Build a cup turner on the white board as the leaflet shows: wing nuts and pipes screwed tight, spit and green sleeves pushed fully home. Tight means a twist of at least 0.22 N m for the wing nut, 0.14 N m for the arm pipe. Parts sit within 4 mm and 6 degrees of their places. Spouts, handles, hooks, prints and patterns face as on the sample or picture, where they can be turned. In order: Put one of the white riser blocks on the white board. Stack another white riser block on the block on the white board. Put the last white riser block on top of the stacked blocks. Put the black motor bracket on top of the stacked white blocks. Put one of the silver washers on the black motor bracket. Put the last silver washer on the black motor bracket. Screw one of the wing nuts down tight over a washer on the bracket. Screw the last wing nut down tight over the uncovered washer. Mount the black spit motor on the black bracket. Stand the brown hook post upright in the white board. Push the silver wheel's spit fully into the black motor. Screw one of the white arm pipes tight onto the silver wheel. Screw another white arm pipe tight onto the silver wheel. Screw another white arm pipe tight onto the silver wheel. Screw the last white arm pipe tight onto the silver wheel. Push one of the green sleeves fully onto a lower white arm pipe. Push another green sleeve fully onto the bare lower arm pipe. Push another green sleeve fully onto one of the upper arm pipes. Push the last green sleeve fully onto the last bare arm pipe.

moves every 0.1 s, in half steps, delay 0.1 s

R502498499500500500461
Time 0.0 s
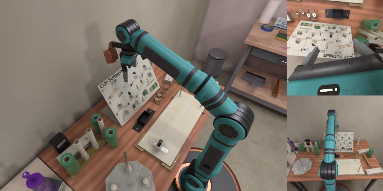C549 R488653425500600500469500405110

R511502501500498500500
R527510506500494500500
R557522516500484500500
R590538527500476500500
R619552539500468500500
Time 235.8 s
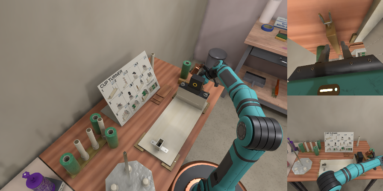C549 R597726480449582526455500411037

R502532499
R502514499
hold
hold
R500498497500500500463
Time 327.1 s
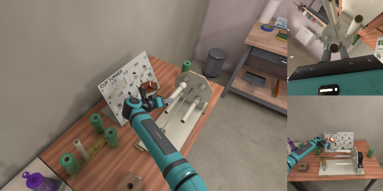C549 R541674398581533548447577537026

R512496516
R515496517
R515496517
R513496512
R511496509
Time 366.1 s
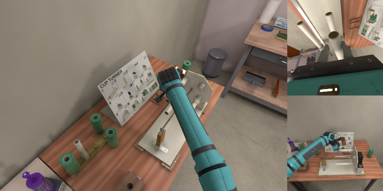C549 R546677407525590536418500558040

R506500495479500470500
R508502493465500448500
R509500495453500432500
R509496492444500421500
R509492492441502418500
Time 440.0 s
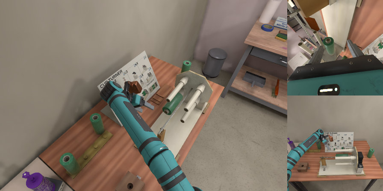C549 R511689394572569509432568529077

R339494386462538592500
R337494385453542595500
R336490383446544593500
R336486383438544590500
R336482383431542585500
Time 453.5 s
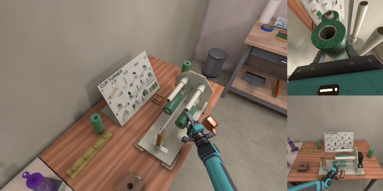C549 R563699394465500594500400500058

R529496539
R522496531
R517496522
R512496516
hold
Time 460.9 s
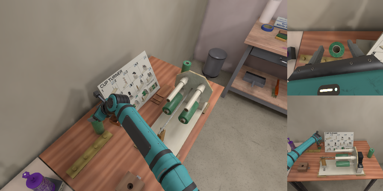C549 R439694389434571525535500594077

R503552497
R502564499
R502574499
R500576497
R502572496
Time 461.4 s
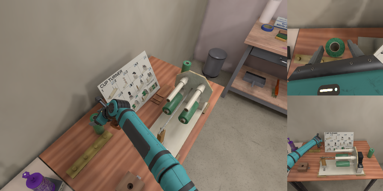C549 R439705389434571525535500594077

R502564496
R503554497
R503540497500500500497
R502526499
R502514499500500500497
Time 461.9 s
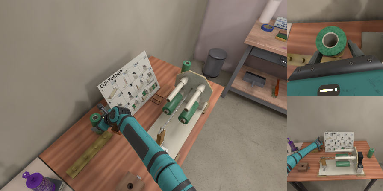C549 R439718389434571525535500594074

hold
R500502497500500500497
hold
R500496497500500500497
hold
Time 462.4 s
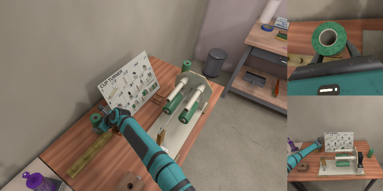C549 R439720389434571525535500594068

R503496497500500500497
hold
R503498497500500500497
hold
R500496497500500500497
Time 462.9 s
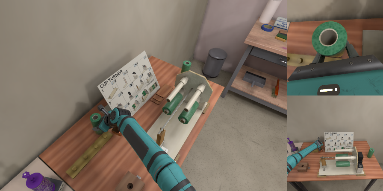C549 R439720389434571525535500594059

hold
hold
R502496499500500500497
hold
hold
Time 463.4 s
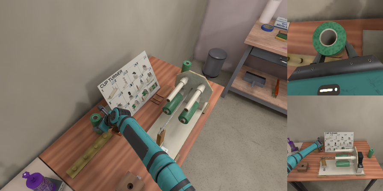C549 R439720389434571525535500594057

R500496497500500500497
hold
hold
hold
hold
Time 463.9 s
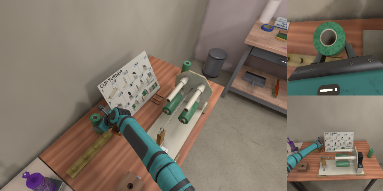C549 R439720389434571525535500594054

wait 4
R503490497
R503482497
R503466497
R502454499
R502444499
R500442497
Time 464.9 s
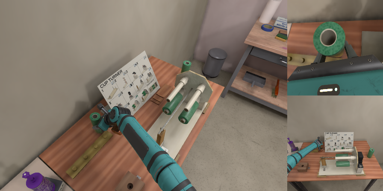C549 R439717389434571525535500594054

R500450497
R500462497501500502500
R500478497
R502488499
hold
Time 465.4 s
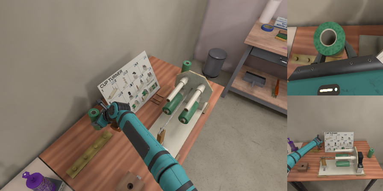C549 R439708389434571525535500594054

hold
hold
R516486494508496493500
R533474492514492485500
R566450487528484468500
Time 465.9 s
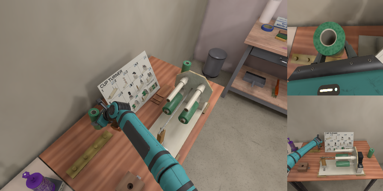C549 R439708389434571525535499594054

R596430482540478454500
R623416479549472441500
R643412478554468434500
R656416477554468428500
R666422477554468426500
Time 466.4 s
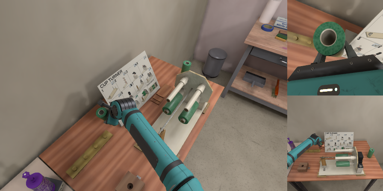C549 R460694386455581538511463592054

R670426475552470423500
R672428474550470421500
R673434473548472418500
R675442474546472417500
R670454475545476418500
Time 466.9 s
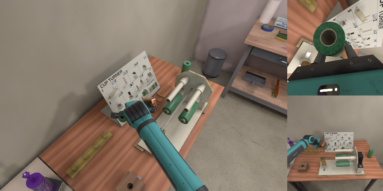C549 R490681382484580558471440575054

R663466479539478423500
R638478490532484437500
R609486503523490453500
R570494510513494472500
R540498512507498486500
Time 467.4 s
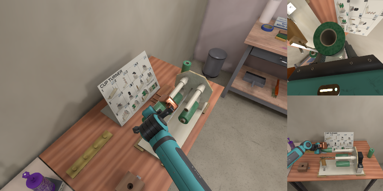C549 R520675379510564576433447553054

R519498510
hold
hold
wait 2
R506496500
R508496503
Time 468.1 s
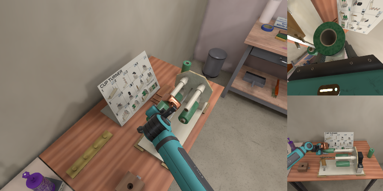C549 R525675381513561578430450551054

R514496509
R516496512
R516494512
R515494511
R509496508
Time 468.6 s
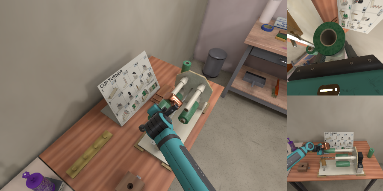C549 R527675383513561578430450551054

R507496505
hold
hold
hold
R504498502500500500493
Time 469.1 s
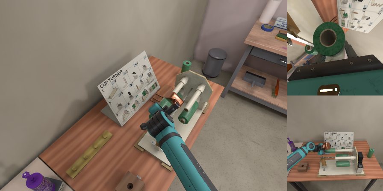C549 R528674385513561578430450551054

R505498503
R508498506
R508498506
R508498506
hold
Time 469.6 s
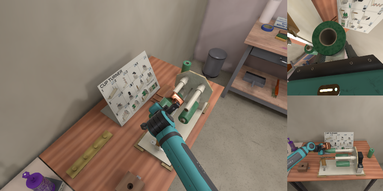C549 R528674385512561578429450550055

hold
hold
hold
R507498505
R508498506
R509500508
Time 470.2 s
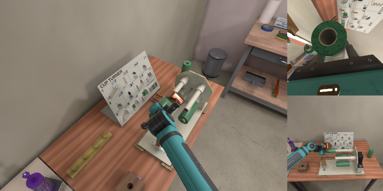C549 R528674386512561578429450550058

R511500509502500499500
hold
hold
hold
hold
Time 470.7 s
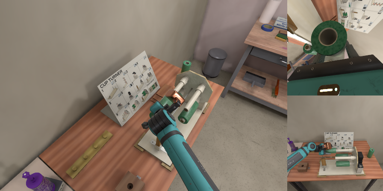C549 R529674386512561578429450550058

R513498512
R519500521
R529500536500502500500
R537500545
R542500554
R546500558
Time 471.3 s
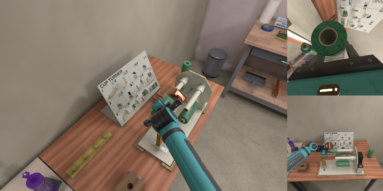C549 R532674390511561578429450549058

R547500560
R549500561
R547500563
R546500561
R546502561
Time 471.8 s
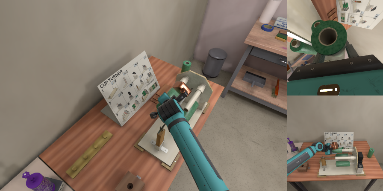C549 R539674400512562578429450550058

R547500560
R545500557
R541500552
R534500545
R529500536
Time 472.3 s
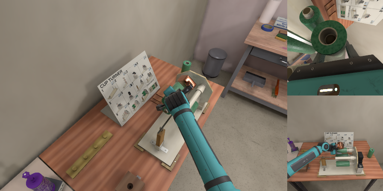C549 R546674411512562578430450550058

R522500528
R519500521
hold
hold
hold
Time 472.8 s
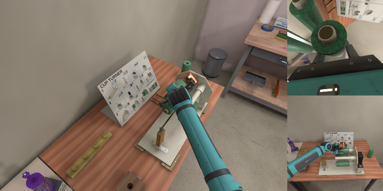C549 R549674415512562578430450551058

R508500506
R505500503
R503500500
R500500497
hold
hold
R502500499502500499500
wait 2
